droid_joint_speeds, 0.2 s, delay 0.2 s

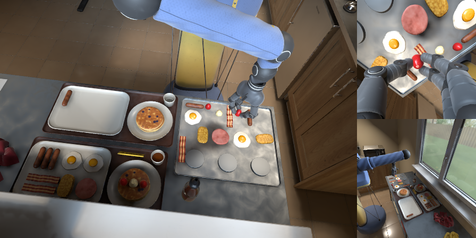R joints 100 10 -112 113 -68 1 -28, 593 91 137, -1 0 -100, -77 -64 1, 12, tips 0 -18 176, 15 18 178, -15 16 177. Torso joints 752. Base. Camera 1115 -228 938, -51 6 -86, -1 100 7

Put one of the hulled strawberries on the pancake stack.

[0.03, 0.45, -0.09, 0.24, -0.01, -0.10, -0.23, 1.00, 0.000, 0.000, 0.000, 0.000, 0.000, 0.000, 0.000, 0.000, 0.000, 0.004, 0.000, 0.000, 0.00]
